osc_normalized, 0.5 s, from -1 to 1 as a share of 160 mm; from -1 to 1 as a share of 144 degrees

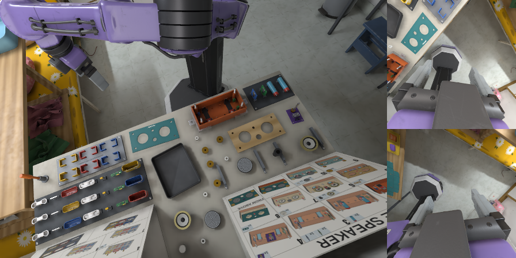R 339 -483 284, -1 0 -100, 0 -100 0, 94. L 428 -20 233, -1 0 -100, 0 -100 0, 94. Base. Camera 513 486 685, -24 -29 -93, -57 82 -11

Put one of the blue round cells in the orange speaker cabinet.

[0.003, 0.003, 0.002, 0.000, 0.000, 0.000, -1.00, 0.000, 0.000, 0.000, 0.000, 0.000, 0.000, -1.00, -0.001, 0.000, 0.028]
